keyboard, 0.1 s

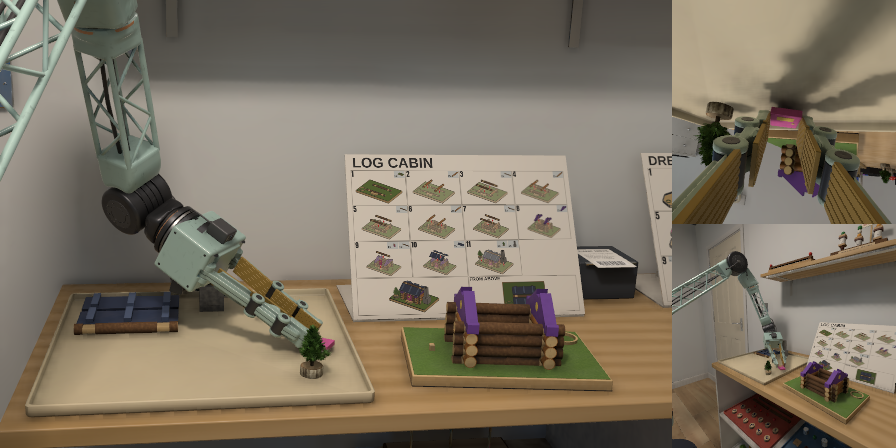R -40 494 1262, 81 49 -33, 37 0 93, 31. Base. Camera 1355, 1 25 97, 100 -3 0

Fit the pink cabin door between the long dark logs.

> d6 r15 w6 k1 q2 j2 x8
